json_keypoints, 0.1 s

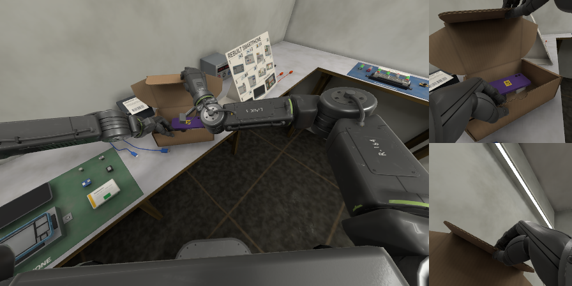R 606 74 229, 82 44 -36, 38 4 92, 0, tips 12 33 104, 17 44 105, 4 46 106, -11 47 103, -23 44 92. L 507 138 69, 2 -54 -84, -100 -2 0, 0, tips 14 -33 104, 19 -44 105, 4 -44 106, -10 -42 102, -23 -43 91. Base. Camera 127 -3 471, 63 -4 -78, -6 -100 0
{"right": {"points": [507.2, 20.4, 272.4, 601.8, 73.2, 219.8, 609.5, 74.0, 238.2], "thumb": [11.9, 33.3, 104.4], "index": [17.0, 43.9, 104.9], "middle": [3.9, 46.4, 105.9], "ring": [-11.4, 46.9, 102.9], "little": [-23.4, 44.4, 92.0]}, "left": {"points": [505.2, 202.9, 170.2, 497.1, 137.7, 69.3, 517.1, 138.1, 69.4], "thumb": [13.7, -33.5, 104.2], "index": [19.0, -43.9, 105.2], "middle": [3.8, -43.8, 105.5], "ring": [-10.1, -42.3, 101.7], "little": [-22.8, -43.3, 91.4]}, "base": [0.0, 0.0, 0.000]}

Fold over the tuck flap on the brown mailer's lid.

{"right": {"points": [509.6, 19.9, 262.2, 603.6, 73.1, 209.0, 611.5, 73.7, 227.4], "thumb": [12.9, 39.3, 102.4], "index": [17.0, 41.9, 103.9], "middle": [3.9, 44.4, 104.9], "ring": [-10.4, 44.9, 101.9], "little": [-22.6, 42.6, 91.7]}, "left": {"points": [506.0, 203.1, 170.0, 497.7, 137.9, 69.1, 517.7, 138.3, 69.1], "thumb": [15.2, -55.3, 94.2], "index": [16.5, -31.8, 100.1], "middle": [3.6, -40.0, 103.4], "ring": [-8.9, -36.8, 99.2], "little": [-22.0, -42.5, 91.3]}, "base": [0.1, -0.2, 0.000]}
